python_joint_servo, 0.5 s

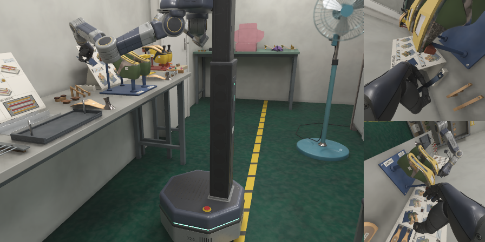R joints 75 75 -54 96 106 -89 -79, 464 -308 1123, 50 0 -86, 0 100 0, 70, tips 15 4 124, 21 89 125, 4 89 125, -13 90 122, -27 90 109. L joints 34 73 -62 68 86 -69 -75, 646 132 1038, 49 0 -87, -1 100 0, 1, tips 17 -34 106, 18 -56 108, 7 -44 66, -10 -42 58, -21 -41 53. Torso joints 599. Base. Camera -380 1421 1203, 31 -89 -32, -95 -32 -3
right.servo_j([1.307, 1.306, -0.948, 1.684, 1.857, -1.555, -1.371])
right.gripper.move(0.070)
right.move_thumb(0.015, 0.004, 0.124)
right.move_index(0.021, 0.089, 0.125)
right.move_middle(0.004, 0.089, 0.125)
right.move_ring(-0.013, 0.090, 0.122)
right.move_little(-0.027, 0.090, 0.109)
left.servo_j([0.586, 1.282, -1.077, 1.182, 1.504, -1.197, -1.307])
left.gripper.move(0.001)
left.move_thumb(0.017, -0.034, 0.106)
left.move_index(0.018, -0.056, 0.108)
left.move_middle(0.007, -0.044, 0.066)
left.move_ring(-0.010, -0.042, 0.058)
left.move_little(-0.021, -0.041, 0.053)
torso.move(0.599)
base.move(0.000, 0.000, 0.000)

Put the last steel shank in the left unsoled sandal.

right.servo_j([1.307, 1.306, -0.949, 1.684, 1.856, -1.554, -1.372])
right.move_index(0.021, 0.090, 0.125)
right.move_middle(0.005, 0.089, 0.125)
right.move_ring(-0.012, 0.091, 0.122)
right.move_little(-0.027, 0.091, 0.109)
left.servo_j([0.664, 1.378, -1.040, 1.536, 1.504, -1.301, -0.960])
left.gripper.move(0.000)
left.move_thumb(0.018, -0.036, 0.105)
left.move_index(0.019, -0.052, 0.106)
